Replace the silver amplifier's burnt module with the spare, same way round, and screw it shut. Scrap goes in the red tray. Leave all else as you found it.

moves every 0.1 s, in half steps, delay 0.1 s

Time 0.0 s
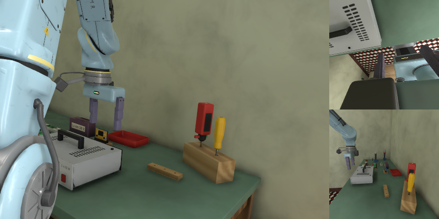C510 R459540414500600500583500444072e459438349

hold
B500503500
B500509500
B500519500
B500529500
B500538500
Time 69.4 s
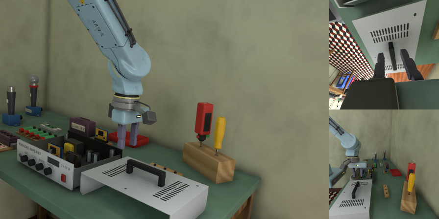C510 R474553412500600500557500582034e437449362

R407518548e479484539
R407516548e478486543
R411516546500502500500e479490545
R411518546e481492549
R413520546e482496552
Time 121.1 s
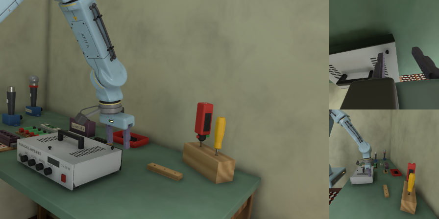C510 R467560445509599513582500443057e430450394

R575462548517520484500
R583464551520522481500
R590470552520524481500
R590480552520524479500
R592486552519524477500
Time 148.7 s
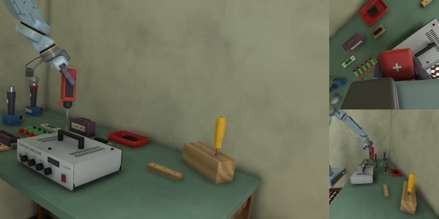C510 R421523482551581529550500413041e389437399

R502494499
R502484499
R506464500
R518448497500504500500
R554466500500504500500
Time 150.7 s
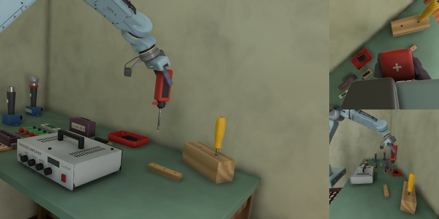C510 R507516481551582527548500412041e431455405

R604498502
R602500502
R598506502
R590512503501498497500
R565522502
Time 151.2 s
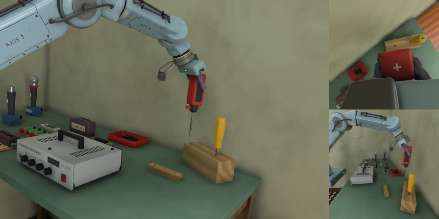C510 R533518481551582528548500412041e448474410

R539526500
R516516502500500500500
R503504501
hold
hold
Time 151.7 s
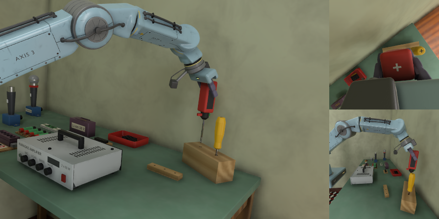C510 R539522481551581528548500412041e452480412

R500508500
R502518499
R502522499
R499520498
hold
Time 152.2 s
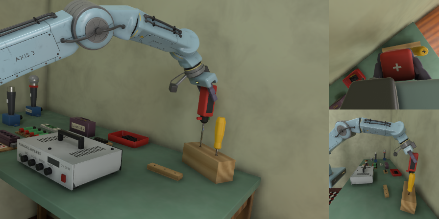C510 R539526481551581528548500412041e452481412

R500502500
hold
hold
R499512498
R499530498
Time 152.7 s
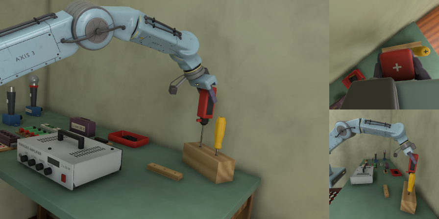C510 R539527481551581528548500412041e452481412

R499544498
R499548498e510510498
R499544498e509510496
R499534498e506508500
R499520498e503506501
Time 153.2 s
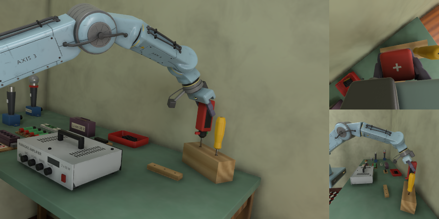C510 R539539481551581528548500412041e454483411

R500512500e501504502
R500504500e501502502
hold
hold
R499502498500502500517
hold
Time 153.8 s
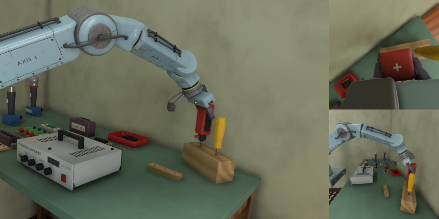C510 R539541481551581528548500412041e454484411

hold
hold
R498500501
R497500503
R486498497
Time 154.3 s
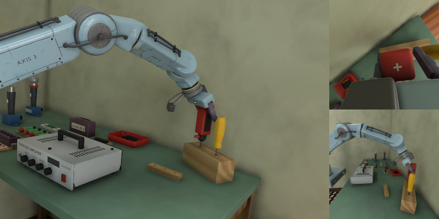C510 R539541481551581528548500412059e454484412

R469494487
R453488474
R441486465
R438476458
R444460451
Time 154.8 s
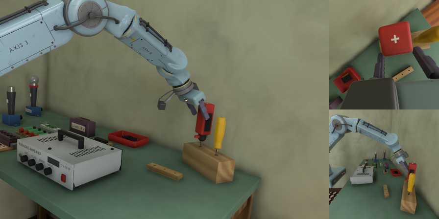C510 R527539475551581528548500412059e446468405

R453448446
R458438443
R465440449
R472448457
R483466472
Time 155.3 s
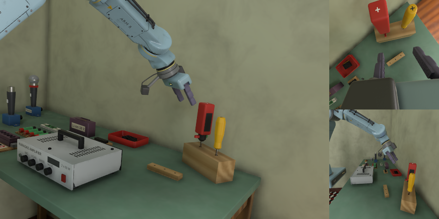C510 R515524462552581528548500412059e434452393

R492484486
hold
hold
hold
hold
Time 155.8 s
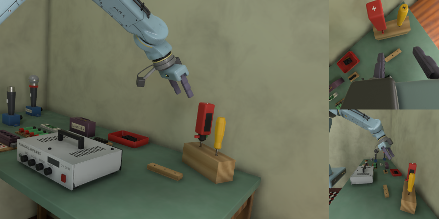C510 R514521459551581528548500412059e432451392

hold
hold
hold
hold
hold
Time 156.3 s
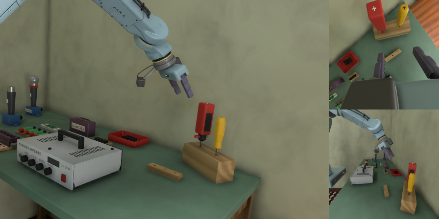C510 R514521459551581528548500412059e432451392

done
